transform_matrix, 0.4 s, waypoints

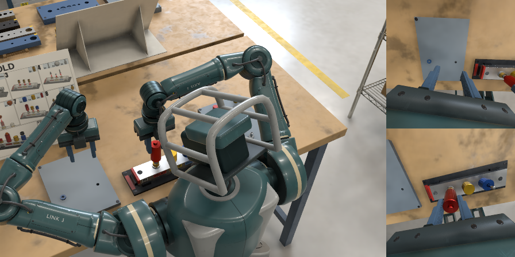R 324 35 129, 0 0 -100, 0 -100 0, 32. L 378 242 145, 1 0 -100, -19 -98 0, 50. Base. Camera -505 400 1138, 60 -36 -72, -48 -87 3
right matrix: 1.000 -0.001 0.003 0.324 -0.001 -1.000 0.000 0.035 0.003 0.000 -1.000 0.129; gripper: 0.032
left matrix: 0.981 -0.195 0.006 0.378 -0.195 -0.981 -0.002 0.242 0.006 0.001 -1.000 0.145; gripper: 0.050
base: 0.000 0.000 0.000

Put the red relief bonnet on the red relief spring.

right matrix: 1.000 -0.001 0.003 0.323 -0.001 -1.000 0.001 0.034 0.003 -0.001 -1.000 0.101; gripper: 0.000
